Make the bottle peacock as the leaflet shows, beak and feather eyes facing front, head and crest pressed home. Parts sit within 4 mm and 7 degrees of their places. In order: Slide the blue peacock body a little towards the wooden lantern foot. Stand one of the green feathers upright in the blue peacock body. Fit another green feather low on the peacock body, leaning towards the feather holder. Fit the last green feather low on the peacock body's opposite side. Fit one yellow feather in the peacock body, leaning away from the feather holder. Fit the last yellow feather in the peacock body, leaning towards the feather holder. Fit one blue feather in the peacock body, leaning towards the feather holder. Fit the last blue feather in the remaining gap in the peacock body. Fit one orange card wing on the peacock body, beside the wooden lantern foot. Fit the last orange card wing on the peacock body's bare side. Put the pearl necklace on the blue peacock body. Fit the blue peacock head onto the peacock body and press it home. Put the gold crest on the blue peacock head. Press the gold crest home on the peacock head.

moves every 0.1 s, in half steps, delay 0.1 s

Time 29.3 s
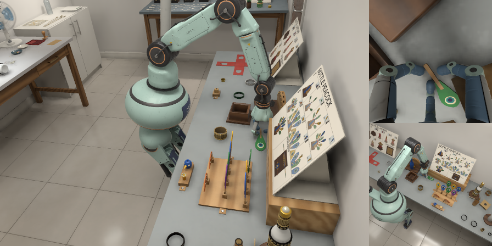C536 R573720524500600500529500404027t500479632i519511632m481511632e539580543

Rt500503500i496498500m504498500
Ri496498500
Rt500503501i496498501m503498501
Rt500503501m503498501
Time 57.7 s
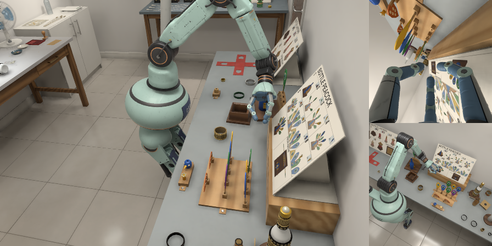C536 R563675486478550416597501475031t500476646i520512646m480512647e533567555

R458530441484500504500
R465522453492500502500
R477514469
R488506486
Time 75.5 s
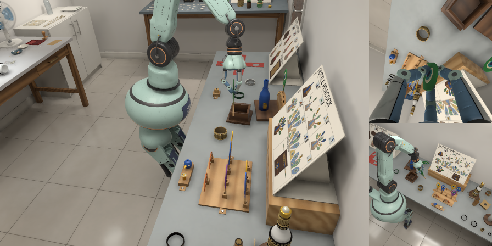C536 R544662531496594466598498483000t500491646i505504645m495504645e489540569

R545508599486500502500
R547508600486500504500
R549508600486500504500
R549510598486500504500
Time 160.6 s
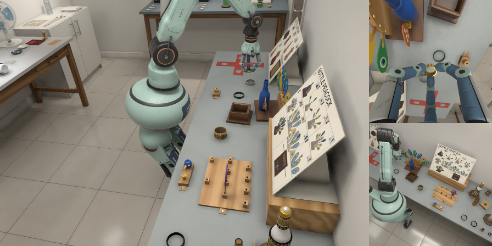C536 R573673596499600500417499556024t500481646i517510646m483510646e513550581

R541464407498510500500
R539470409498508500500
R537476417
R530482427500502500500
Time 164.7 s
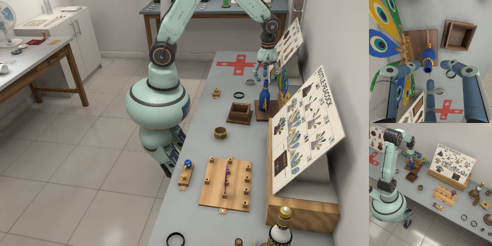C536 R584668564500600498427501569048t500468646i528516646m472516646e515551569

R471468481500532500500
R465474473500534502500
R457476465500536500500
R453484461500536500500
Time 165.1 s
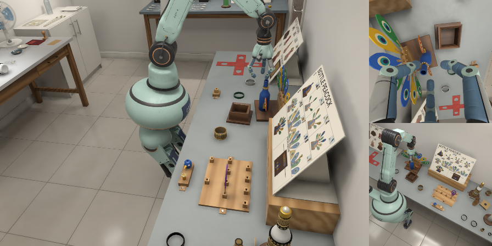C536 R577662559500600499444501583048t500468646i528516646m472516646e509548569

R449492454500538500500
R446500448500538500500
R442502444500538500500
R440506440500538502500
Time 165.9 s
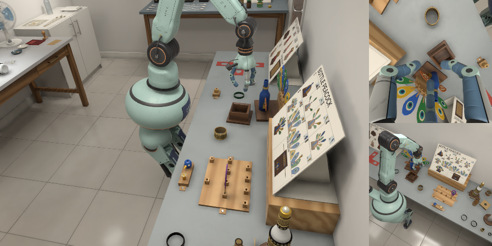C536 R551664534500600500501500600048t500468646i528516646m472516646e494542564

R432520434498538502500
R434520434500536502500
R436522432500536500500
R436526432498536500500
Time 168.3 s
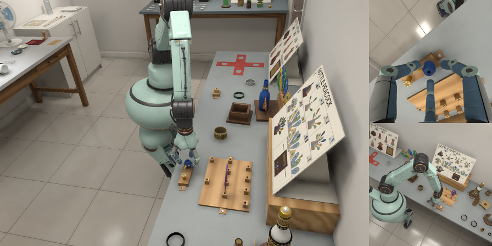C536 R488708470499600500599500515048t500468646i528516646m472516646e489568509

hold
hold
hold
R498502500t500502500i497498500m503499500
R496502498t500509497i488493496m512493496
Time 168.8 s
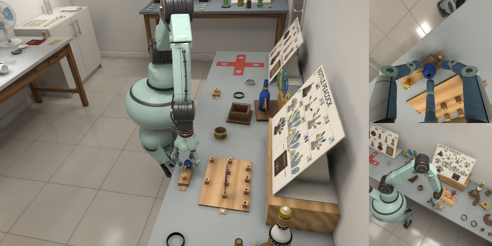C536 R488709470499600500599501515048t500468646i528516646m472516646e489568509

Rt500504500i496498500m503498500
Rt500503501i498499501m502499501
Rt500501502i500500502m500500502
Rt500503501i498498501m502499501
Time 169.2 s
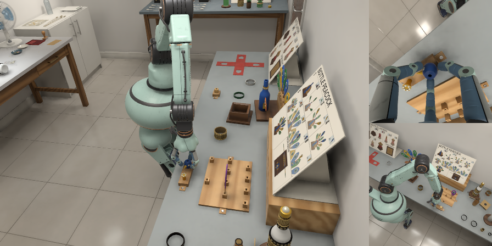C536 R488709470499600500599500515036t500474646i522513646m478513646e489568509

Rt500505500i496498500m504498500
Rt500505500i496498500m504498500
Rt500505500i496498500m504498500
Rt500506498i493496497m507496497
Rt500516492i481489489m519488489
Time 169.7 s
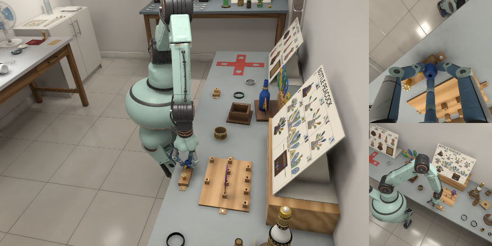C536 R488709470499600500599501515029t500478647i519511647m480512647e489568509

Rt500524486i470483479m530482479
Rt500525485i469482477m531481477
R500498500t500524486i470482478
R500486500
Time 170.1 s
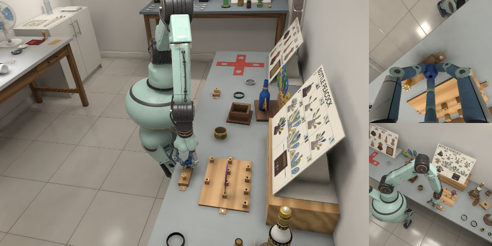C536 R488709470499600500599501515025t500480646i517510646m482511646e489568509

R500470500i470483479
R502450502
R506436506500502500500
R517436519500508500500
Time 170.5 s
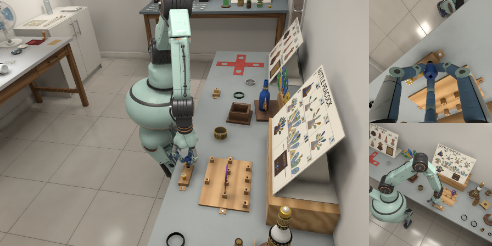C536 R488701470500600500599500515025t500480646i517510646m482511646e488562515

R533440533500516500500
R552448552500526500500
R566452564500532500500
R572458570502532500500
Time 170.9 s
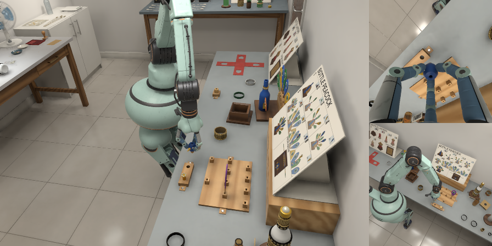C536 R497689478499600499600501500025t500480646i517510646m482511646e491553529

R576462574502532500500
R578468576502532500500
R578470576500530500500
R578472576500528498500
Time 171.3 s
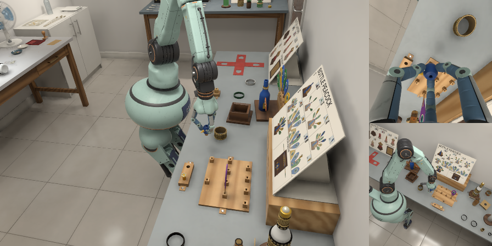C536 R511682492499600500598501479025t500480646i517510646m482511646e494548541

R578474576502528498500
R580474577502528500500
R582474577502528500500
R580476577502526498500
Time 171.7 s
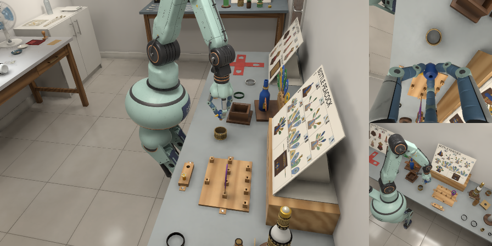C536 R528676509498600499591501459025t500480646i517510646m482511646e496545553

R580476577502526498500
R580476577502526498500
R580476577502526498500
R580478577500524500500
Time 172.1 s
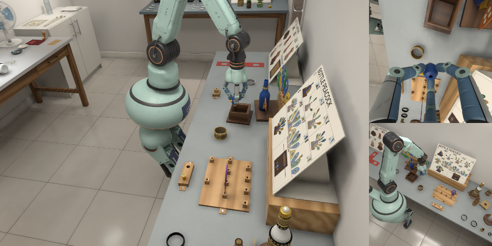C536 R547670528499600500580501440025t500480646i517510646m482511646e498544561

R582478577500524500500
R582478577502526498500
R582478579502526498500
R582480579502526500500
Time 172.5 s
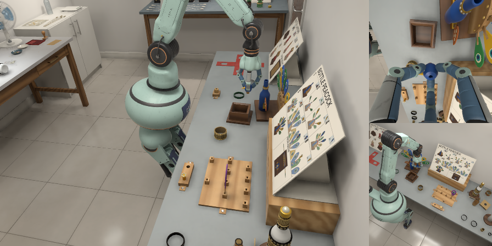C536 R564665544498600500567501426025t500480646i517510646m482511646e503545565

R580482577502522500500
R574484570502514498500
R562486560500508498500t500523488i469484479m531481477
R547490543
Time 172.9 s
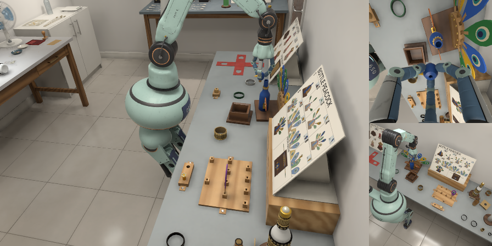C536 R581661560498600500556501417025t500480646i517510646m482511646e511549569

R531494531
R516498514
hold
hold
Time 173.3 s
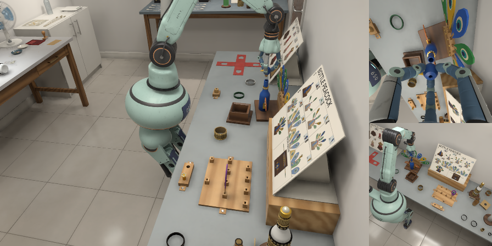C536 R586660565498600500555501417025t500480646i517511646m481511646e514550570

hold
R500508502500496498500
R500518504498494496500
R500524502498494498500
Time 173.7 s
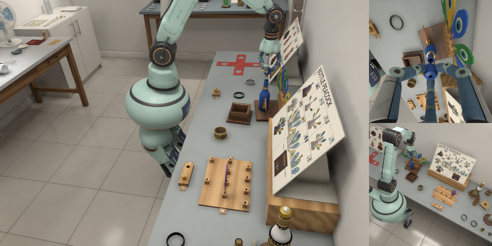C536 R587661565499600500557500418025t500480646i517511646m481511646e514550570

R500522500
R502518500500500500500
R500514500
R500514500
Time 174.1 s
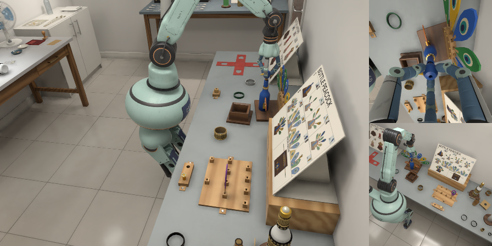C536 R587665566500600499558499419025t500480646i517511646m481511646e516551570

R500514500
R500516500
R500518500
R500520500
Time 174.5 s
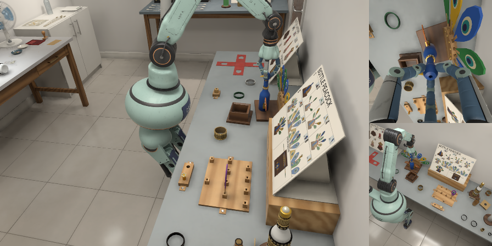C536 R587667566500600499558499419025t500480646i517511646m481511646e517552570

R500524500
R500524500
R500526500t500524486i471482479m530482479
R500526500
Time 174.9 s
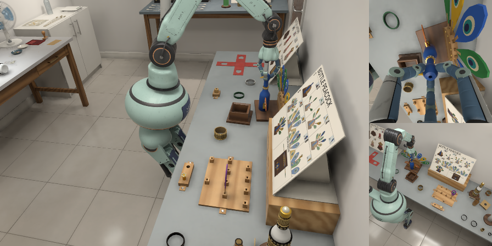C536 R587669566501600499558499419025t500480646i517511645m481511645e518553570

hold
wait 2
R500518500
R500514500
R500508500
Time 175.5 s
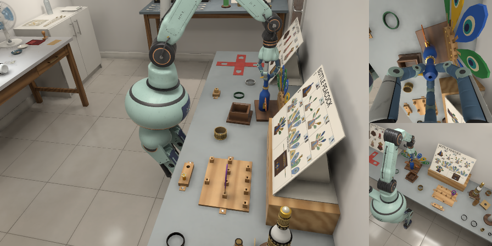C536 R587669566501600499558499419025t500480645i517510645m481511645e518553570

R500504500t500518491i477487486m524486486
R500504500t500506498i492495497m509495497
Rt500499500i501500500m499500500
Rt500497500i502501500m498502500
Rt500496500i504502500m496502500
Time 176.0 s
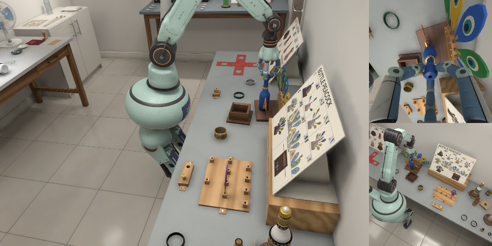C536 R587669566500600499558499419028t500479646i518511645m480511646e518553570

R500502500t500493500i506504500m495503500
Rt500494501i507504501m495503501
Ri504503501m497501501
R500498500i502501501
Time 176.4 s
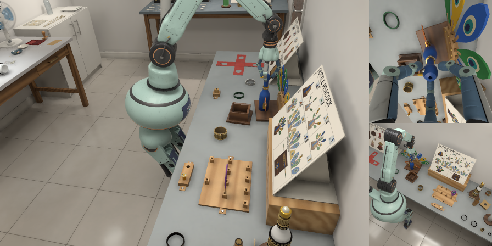C536 R587669566500600499558499419042t500471646i525514646m475515646e518553570

R500486500
R500474500
R496466498
R494466494
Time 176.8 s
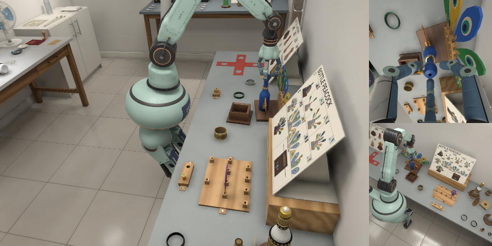C536 R587665566500600499558499419044t500471646i526515647m474515646e515551570

R488468486
R481474477t500503500i497498500m504498500
R469482465500498500500t500506498i492495497m508496497
R458486451500496500500t500503500i497498500m503499500
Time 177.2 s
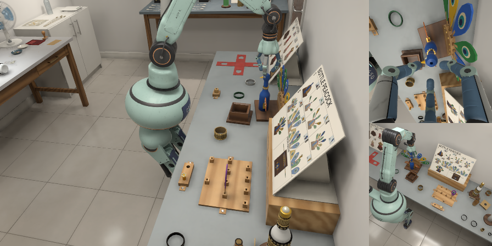C536 R584660563500600499558499419043t500471646i525515647m474514647e511549569

R444494436500496502500t500508497i490494496m510495496
R434504428500496502500t500498501i501501501m498501501
R430512422500496500500t500498501i503502501
R428516422500496500500
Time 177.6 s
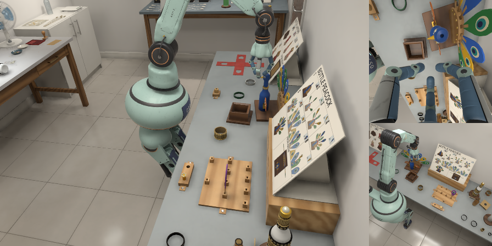C536 R571658548500600500561500421029t500476645i519511645m481511645e501544565

R430520424498496502500m498501501
R428524422498496502500
R428526422
R428526422500498500500
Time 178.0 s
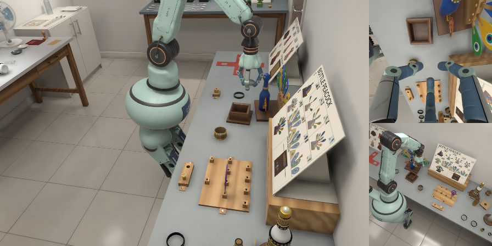C536 R557662533500600500563500422036t500474646i522513646m478513646e497543563

R432526424
R430526424498496502500
R430528422
R430530424498498502500
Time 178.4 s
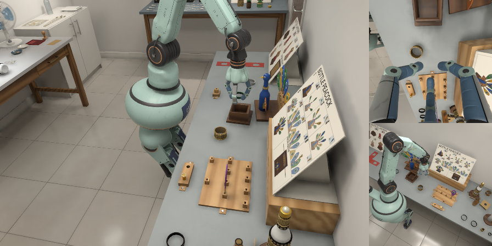C536 R542668516501600500564500424036t500474646i523513646m478513646e496544558

R430530422500498502500
R430530422500496502500
R432530424
R432532424498498500500
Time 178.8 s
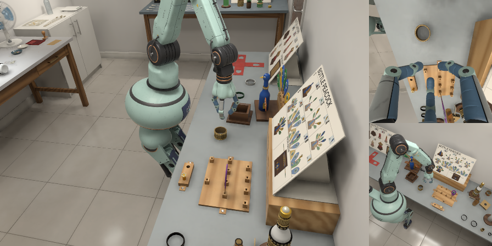C536 R526674500500600501566500425036t500474646i523513646m478513646e496546548

R432534424498498500500
R432534424498496502500
R432536424
R434536424498498500500
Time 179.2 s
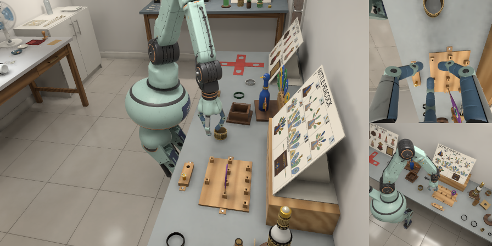C536 R511681483500600500568500426036t500474646i523513646m478513646e494551535

R432538424500496500500
R434540426500496502500
R436546426498496502500
R440548430
